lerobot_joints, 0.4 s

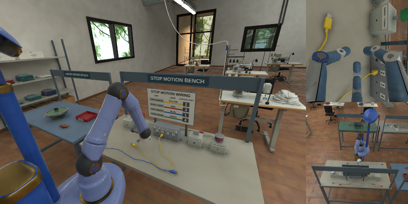R joints 18 29 -2 132 -72 -40 84, 528 -7 955, 61 43 -67, 77 -51 38, 32, tips 0 -24 147, 21 12 147, -21 12 146. Torso joints 579. Base. Camera -237 -474 1604, 84 40 -37, 42 -91 -5
{"j1.pos": 18.3, "j2.pos": 28.9, "j3.pos": -1.8, "j4.pos": 132.2, "j5.pos": -72.3, "j6.pos": -40.4, "j7.pos": 83.8, "grip.pos": 22, "thumb_x.pos": 0.0, "thumb_y.pos": -23.8, "thumb_z.pos": 146.6, "index_x.pos": 20.6, "index_y.pos": 11.6, "index_z.pos": 147.0, "middle_x.pos": -20.8, "middle_y.pos": 11.9, "middle_z.pos": 146.3, "t1.pos": 579.2, "forward.pos": 0.0, "left.pos": 0.0, "turn_left.pos": 0.0}

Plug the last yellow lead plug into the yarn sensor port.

{"j1.pos": 17.0, "j2.pos": 31.5, "j3.pos": -0.4, "j4.pos": 128.9, "j5.pos": -89.8, "j6.pos": -42.7, "j7.pos": 87.1, "grip.pos": 22, "thumb_x.pos": 0.0, "thumb_y.pos": -23.8, "thumb_z.pos": 146.6, "index_x.pos": 20.7, "index_y.pos": 11.6, "index_z.pos": 146.9, "middle_x.pos": -20.9, "middle_y.pos": 11.9, "middle_z.pos": 146.3, "t1.pos": 579.2, "forward.pos": 0.0, "left.pos": 0.0, "turn_left.pos": 0.0}
